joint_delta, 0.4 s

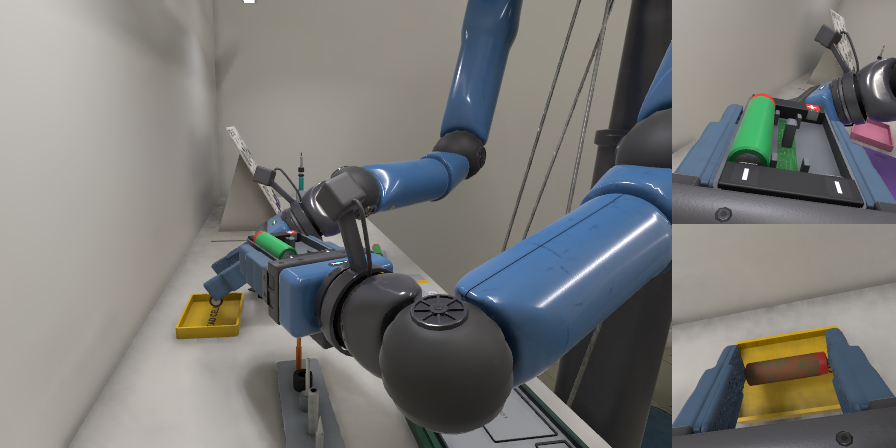R joints -27 10 79 136 49 56, 635 -68 63, 82 -18 -55, -21 -98 0, 64. L joints 12 22 54 90 -91 76, 585 97 143, 20 -98 0, -98 -20 0, 63. Torso joints 713. Base. Camera 680 489 277, -35 -91 -24, -93 36 3

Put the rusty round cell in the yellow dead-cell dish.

R507519428468457545489 L500500501500500500489 B500500500
